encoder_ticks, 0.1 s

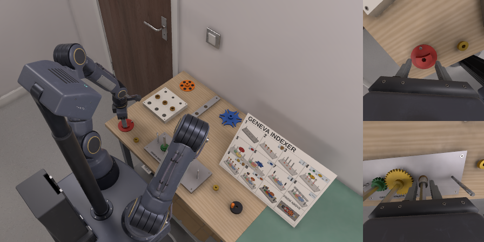R joints -26 43 -2 114 -30 35 51, 380 -47 58, -1 0 -100, 0 -100 0, 32. L joints 22 23 -4 123 -35 29 -31, 336 343 48, 0 0 -100, -58 -81 0, 62. Torso joints 519. Base. Camera -132 -559 1292, 43 44 -79, 72 -69 0
1747,2539,2026,3346,1712,2451,2626,32,2302,2310,2004,3453,1647,2380,1697,62,519,0,0,2048

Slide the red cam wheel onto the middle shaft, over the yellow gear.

1744,2478,2047,3339,1738,2520,2605,32,2292,2353,1979,3455,1616,2333,1728,62,519,0,0,2048
